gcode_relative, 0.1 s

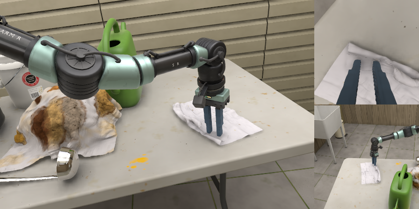R 424 -411 24, 10 -1 -99, 15 99 0, 20. Camera -149 -588 444, 75 47 -47, 47 -87 -12

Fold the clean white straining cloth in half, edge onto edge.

G91 G1 X0.2 Y0.2 Z-2.8 A-0.1 B0.0 C0.2 S20.2
